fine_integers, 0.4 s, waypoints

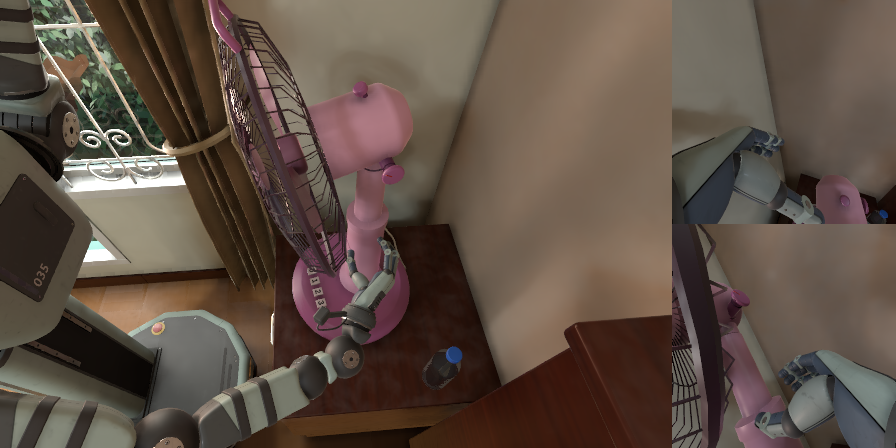R 628 48 929, -15 99 4, 93 12 36, 49, tips 13 8 104, 18 70 105, 4 70 105, -10 70 102. L 542 248 1416, 39 -52 -76, -72 -69 9, 81, tips 13 10 103, 18 -89 104, 3 -89 105, -11 -90 102. Camera 544 -311 1514, 4 59 -81, 100 -8 -1
62820,4789,92878,-8650,-14773,-13913,4925,1301,823,10410,1768,7000,10490,389,7017,10514,-1047,7014,10238,54209,24830,141618,24621,-10026,8428,8060,1261,1030,10331,1775,-8900,10427,334,-8949,10526,-1056,-9012,10209

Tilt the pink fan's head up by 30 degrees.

55227,11340,87107,-9523,-13203,-13969,4943,1309,813,10408,1771,7006,10482,381,7080,10506,-1044,7033,10239,54227,24844,141601,24623,-10025,8429,8060,1261,1030,10331,1775,-8900,10427,334,-8949,10526,-1056,-9012,10209
